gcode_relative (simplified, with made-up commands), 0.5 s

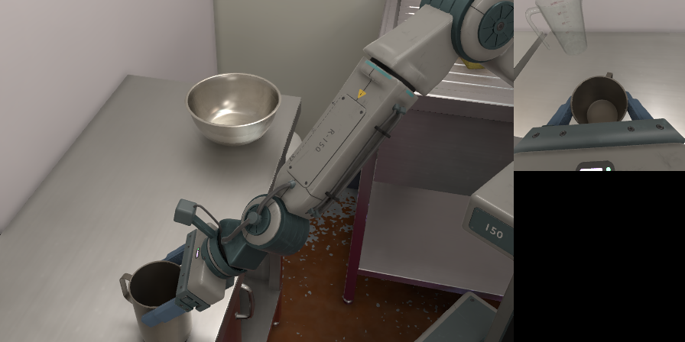R 716 -303 991, 55 -52 -65, -70 -72 -1, 83. Camera 950 191 1679, -50 -57 -66, -75 66 -1

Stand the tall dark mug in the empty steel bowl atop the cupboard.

G91 G1 X-12.0 Y-11.5 Z50.4 A-0.3 B-0.2 C-2.8 S72.8
